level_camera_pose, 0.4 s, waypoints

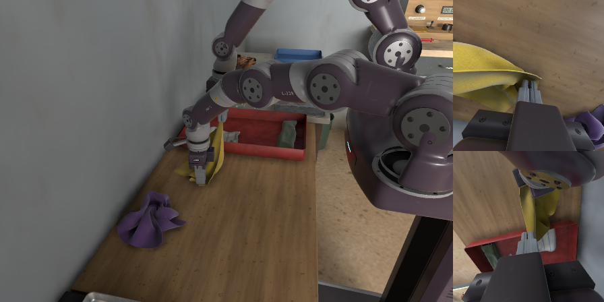R -20 459 901, -5 100 2, -97 -5 25, 1. L -92 625 798, -1 100 1, -7 1 -100, 5. Base. Camera 1419, -1 55 84, 100 2 0
R495615475495600502403495525001 L477656449499600501493501400005 B500500500

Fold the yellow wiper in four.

R495614475495600502403495525000 L477656449500600501494501400000
